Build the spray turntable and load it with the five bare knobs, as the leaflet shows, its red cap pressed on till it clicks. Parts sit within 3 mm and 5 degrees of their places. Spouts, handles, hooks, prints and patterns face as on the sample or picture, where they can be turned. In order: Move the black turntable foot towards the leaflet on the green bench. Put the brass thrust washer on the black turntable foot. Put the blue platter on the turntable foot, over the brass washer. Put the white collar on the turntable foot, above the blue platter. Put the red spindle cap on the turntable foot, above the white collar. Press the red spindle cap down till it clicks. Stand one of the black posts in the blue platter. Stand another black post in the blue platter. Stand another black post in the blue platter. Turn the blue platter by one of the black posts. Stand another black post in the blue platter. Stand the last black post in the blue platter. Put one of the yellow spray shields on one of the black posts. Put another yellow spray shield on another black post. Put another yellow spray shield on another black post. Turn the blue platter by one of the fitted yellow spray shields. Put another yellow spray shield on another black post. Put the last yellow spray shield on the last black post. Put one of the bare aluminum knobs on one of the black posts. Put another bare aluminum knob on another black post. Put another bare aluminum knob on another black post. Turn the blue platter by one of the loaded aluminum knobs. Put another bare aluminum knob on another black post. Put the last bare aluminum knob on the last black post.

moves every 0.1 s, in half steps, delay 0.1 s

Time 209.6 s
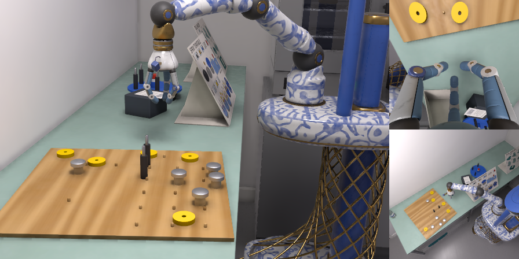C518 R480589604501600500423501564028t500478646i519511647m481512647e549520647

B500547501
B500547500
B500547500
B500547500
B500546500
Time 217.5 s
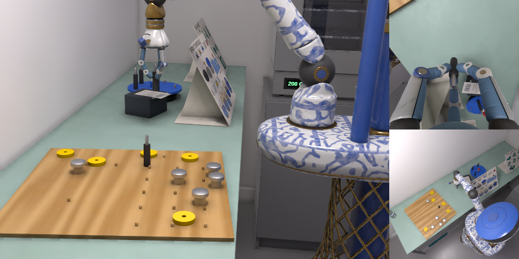C518 R471577644500600500437500578013t500485646i512507646m487507646e548500624

R499494608502506500500
R499494606502506500500
R499492606500506500500
R499492606500506500500
R499494606
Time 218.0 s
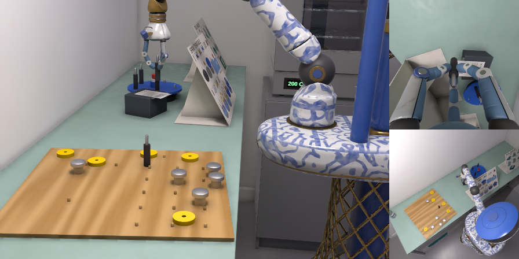C518 R470575676501600499442501582013t500485646i512507646m487507646e541508641

R500494604502504500500
R501494598502506502500
R501496580
R500496557500502500500
R498498528
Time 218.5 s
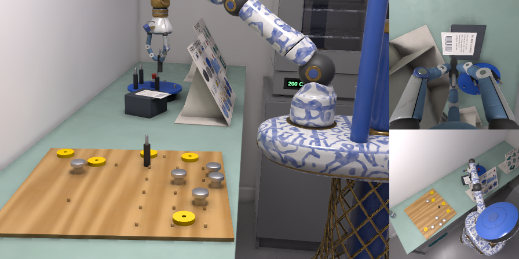C518 R470574700500600499445500584013t500485646i512507646m487507646e537520655

R498500508
hold
hold
hold
B500494500
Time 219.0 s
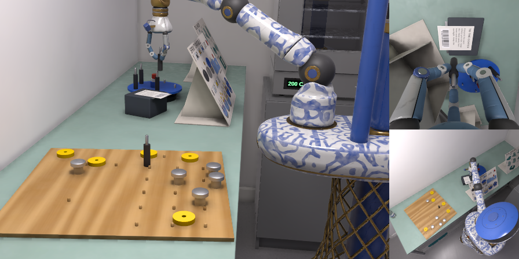C518 R470574704500600499445501584013t500485646i512507646m487507646e536524659

B500483500
B500471500
B500462500
R502500502 B500456500
B500453500
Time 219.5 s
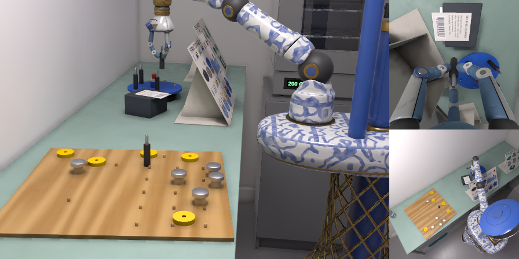C518 R471574718500600500445500584013t500485646i512507646m487507646e538524675

B500453500
B500457500
B500464500
Rt500512494i485492491m514492492 B500473500
B500484500
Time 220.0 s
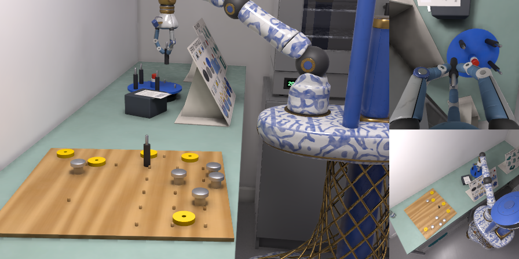C518 R474574741500600499445501584013t500485646i512507646m487507646e540524696

hold
hold
hold
hold
hold
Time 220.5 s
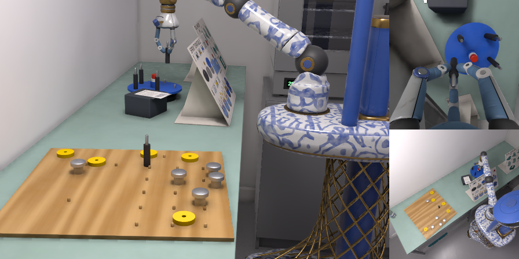C518 R475574743500600499445501584013t500485646i512507646m487507646e541524698

hold
R510512512
R518530529
R527546543
R532556548502500500500
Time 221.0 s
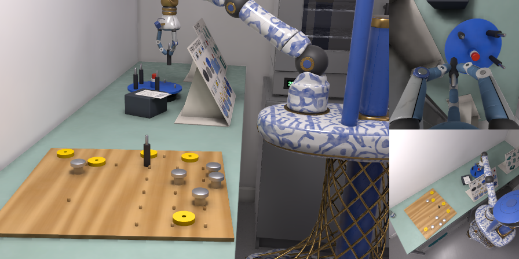C518 R477578747500600499445501584013t500485646i512507646m487507646e542523699

R527562537
R516562522
R506548510
R502530502
R500516500
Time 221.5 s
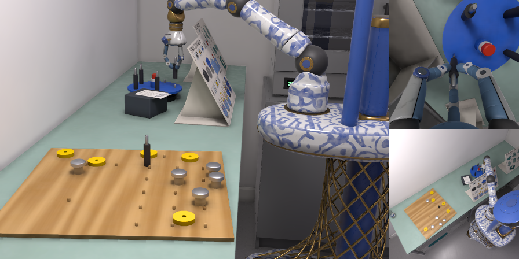C518 R482593755500600500445500584013t500485646i512507646m487507646e543523701

R498508500
R500504500
hold
hold
hold
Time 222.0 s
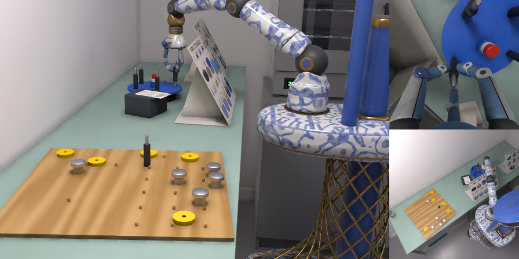C518 R482595755500600500445500584013t500485646i512507646m487507646e543524701

hold
R498504498
R499510496
R500512498
R500512500
R500516500
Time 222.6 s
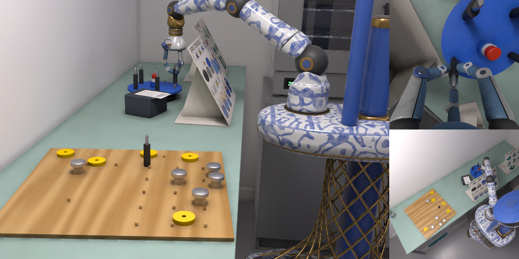C518 R482598754500600500445500584013t500485646i512507646m487507646e542524701

R500516500
hold
R502502500
hold
hold
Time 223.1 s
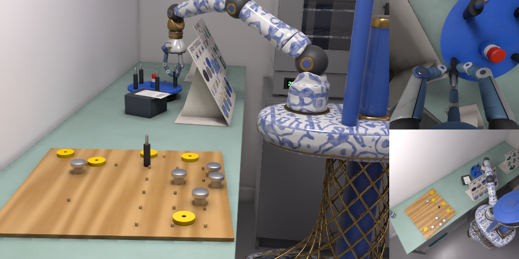C518 R482600754500600500445500584013t500485646i512507646m487507646e542524701

hold
R500508500
R500518500i486491491
R500514500
R500504500
hold
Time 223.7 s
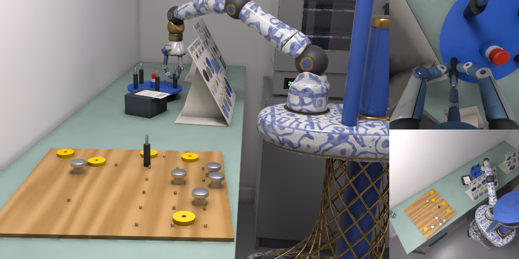C518 R482603754500600500445500584013t500485646i512506646m487507646e542525701

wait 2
Rt500506497i493496496m507496496
Rt500501500i499500500m501500500
Rt500499500i501500500m499500500
Rt500498500i501500500m499500500
Rt500498500i502501500m498501500
Rt500497500i502501500m498501500
Rt500495500i506504500m495503500
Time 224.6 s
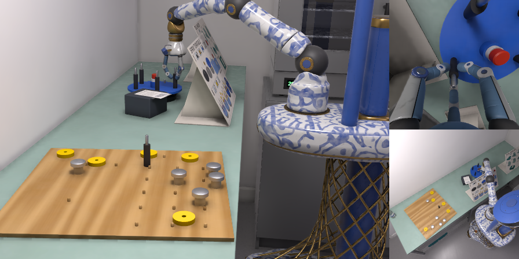C518 R482603754500600500445500584019t500482646i515508647m484508646e542525701

Ri505503500m496503500
hold
hold
R500492500
R500478500
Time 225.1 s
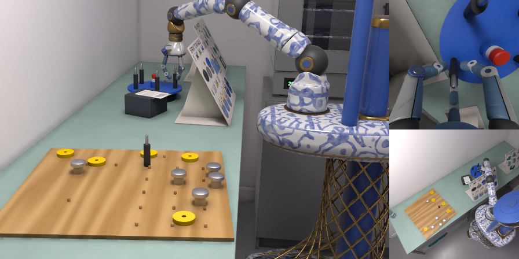C518 R482602754500600500445500584029t500478646i520511647m480511646e542525701

R500458500
R500438500
R493432484
R479436456500496500500
R471454428500494500500
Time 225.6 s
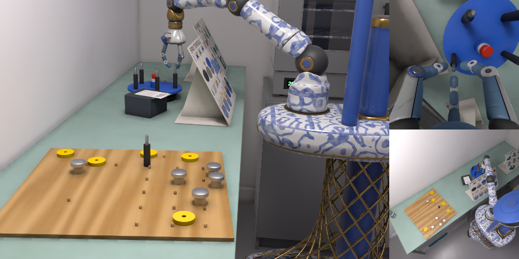C518 R480587750500600500444500583029t500478646i520511647m480511646e543521698

R472480406500494500500
R476496394500494500500t500500501
R479500389498494500500
R481502389498494500500
R483502392500494500500
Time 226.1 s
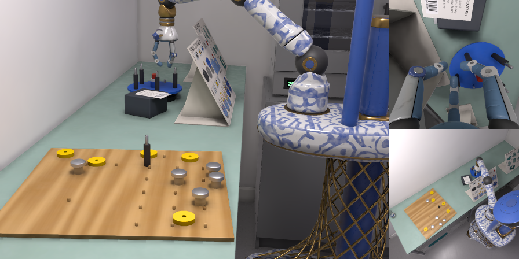C518 R474585724500600500440500580029t500478647i520511647m480511646e544512685

R485502390500494500500
R485502390498494500500
R483502390498494500500
R483504392500494500500
R485504390500494500500
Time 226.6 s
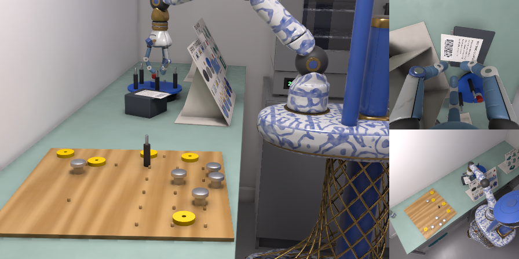C518 R470585694499600500436499576029t500478647i520511647m480511646e546506671

R485504390498494500500
R487502391498494500500
R491504390498494500500
R498504389500494500500
R504504390500494500500
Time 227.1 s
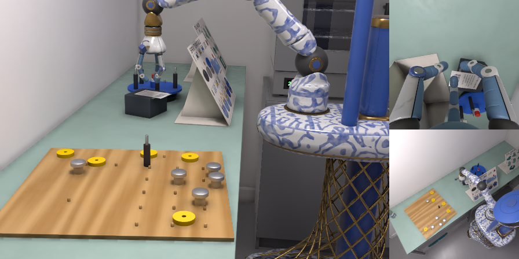C518 R467587663500600500431500573029t500478647i520511647m480511646e546505658

R508502389498494500500
R510502390498494500500
R510504390500492500500
R510504390500492500500
R510504390498494500500
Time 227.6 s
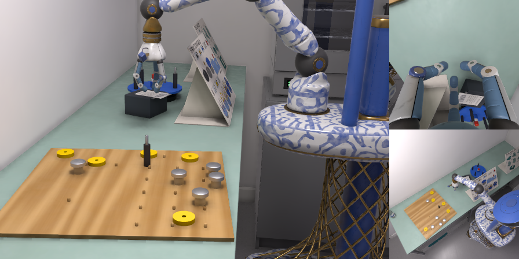C518 R469588632500600501427499568029t500478647i520511647m480511646e548506646

R509502392498494500500
R509502392500494500500
R512504390500494500500
R511504392498494500500
R509504393498494500500
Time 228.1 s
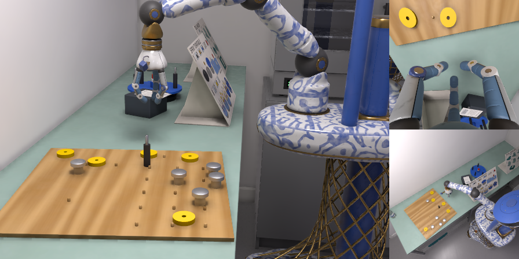C518 R473589599500600500423500563029t500478647i520511647m480511646e546513631

R508502406500494502500
R508502428500496502500
R506500456498498500500
R500500482
hold
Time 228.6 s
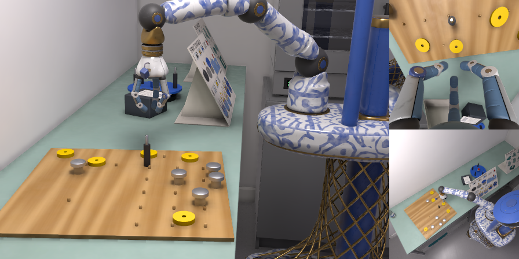C518 R474589582500600500421500561029t500478647i520511647m480511646e544521623

hold
hold
B500503500
B500511500
B500522500
B500531500
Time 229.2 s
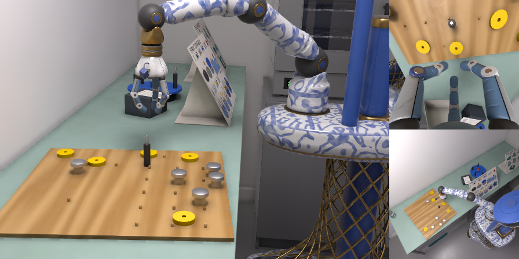C518 R474589581500600500421500561029t500478647i520511647m480511646e544521621

B500535500
B500535499
B500530499
B500522500
B500511500
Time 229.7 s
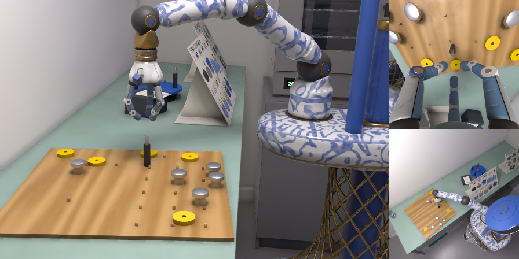C518 R472589563500600500421500561029t500478647i520511647m480511646e542521604

hold
hold
hold
hold
hold
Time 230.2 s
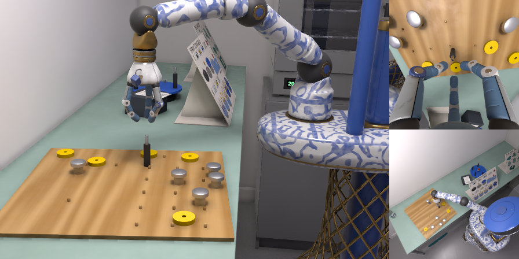C518 R471589560500600500421500561029t500478647i520511647m480511646e542521601

hold
R504516499
R507534497
R504538499500498500500
R502534500
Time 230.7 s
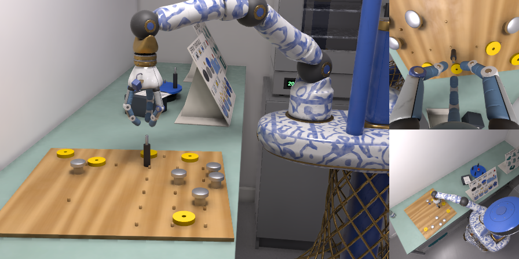C518 R472594560500600500421500561029t500478647i520511647m480511646e542521601

R502520500
R500506500
hold
hold
hold
R502524502
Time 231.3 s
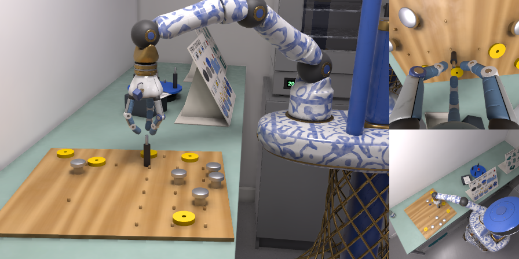C518 R472598560500600500420500560029t500478647i520511647m480511646e542521601

R502546502
R500552502
R500546500
R500536500
R500524500
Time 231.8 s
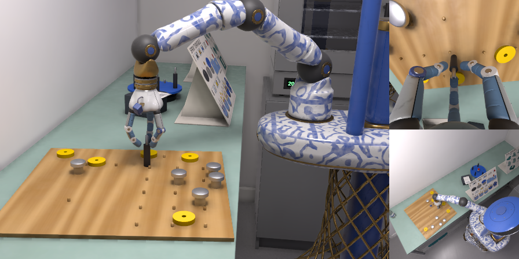C518 R472608560500600500420500560029t500478647i520511647m480511646e540524600

R500512502
hold
R500500500
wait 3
Rt500506500i495498500m504498500
hold
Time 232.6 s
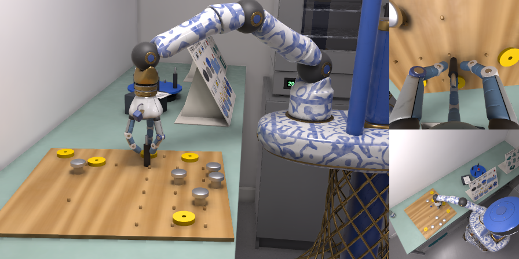C518 R472612560500600500420500560029t500478647i520511647m480511646e540525599

Rt500506500m504498500
Rt500506500i495497500m504498500
Rt500506500i496497500m504498500
Rt500506499i496497500m504498500
Rt500504498i496498498m504498498
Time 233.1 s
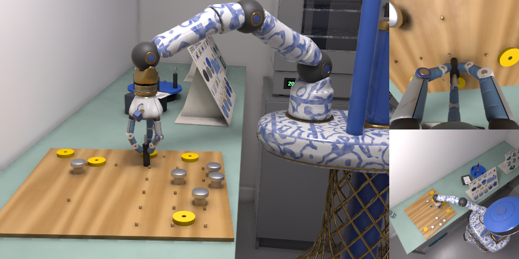C518 R472612560500600500420500560016t500486648i514508647m485509647e540525599

Rt500508495i490494494m510494494
Rt500512493i484491490m515490490
Rt500513493i483490490m516490490
Ri484491490
hold
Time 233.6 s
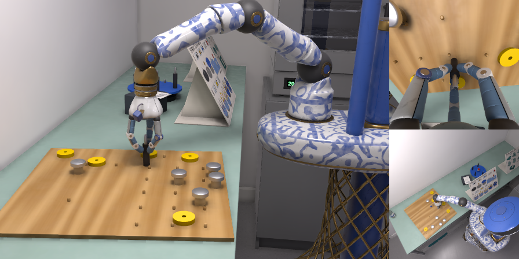C518 R472612560500600500420500560013t500487646i513507646m486508646e540525599

hold
R502484500
R501468504
R500456520
R497452542
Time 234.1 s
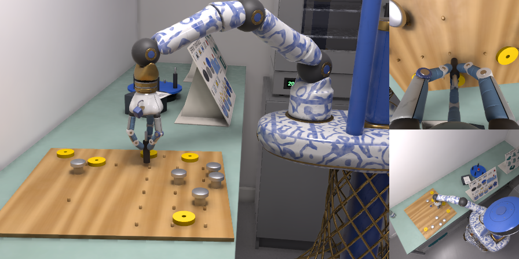C518 R472608560500600500420500560013t500487646i512507646m486508646e540523600

R495458572
R493470599
R495476609
R495476609
R493476609
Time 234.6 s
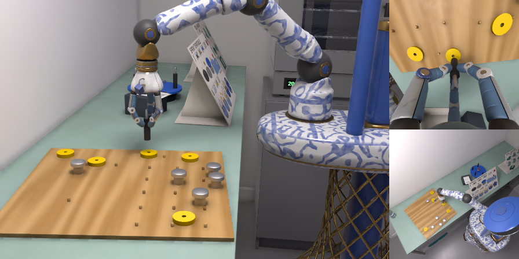C518 R471599582500600499420500560013t500487646i512507646m486508646e543512611

R493476609
R493476609
R495476609
R495476609
R493478609
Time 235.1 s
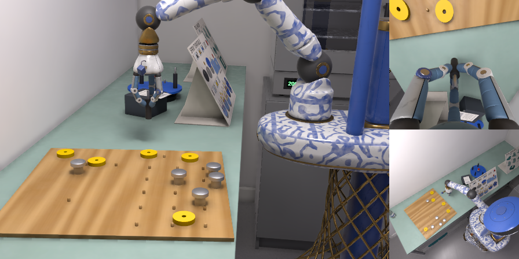C518 R469592612500600499420500560013t500487646i512507646m486508646e546505625

R493478609
R493476609502500500500
R495476609
R493476607
R493478607
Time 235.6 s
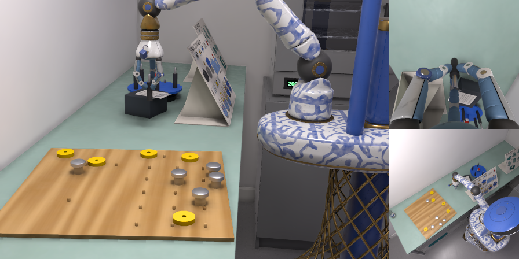C518 R467586642500600500420500560013t500487646i512507646m486508646e546503637

R493478609
R493476609
R493476609
R495478607
R495478607
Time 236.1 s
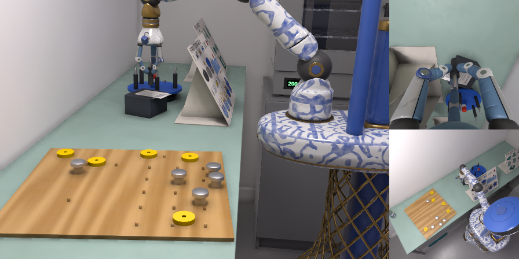C518 R464579672500600500420500560013t500487646i512507646m486508646e542508650

R493478607
R492480603
R494484583
R497488559
R498492530
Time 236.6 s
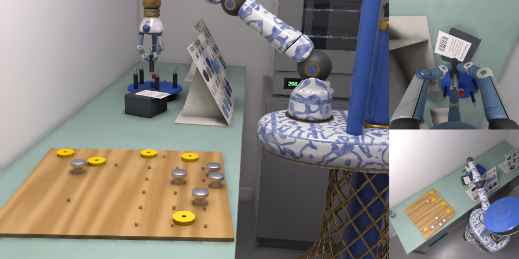C518 R463574700500600500420501560013t500487646i512507646m486508646e536520666

hold
R500500500
hold
hold
hold
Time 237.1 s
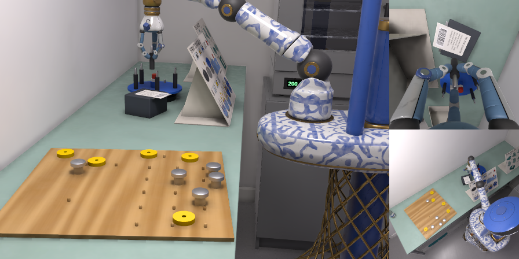C518 R462573704500600500420500560013t500487646i512507646m486508646e534524669

B500495500
B500487500
B500479500
B500471500
B500463500
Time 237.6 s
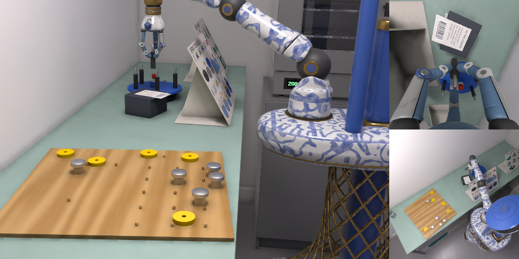C518 R463573712500600500420500560013t500487646i512507646m486508646e535524677

B500457500
B500452500
B500448500
B500446500
Ri484492491m515490491 B500446500
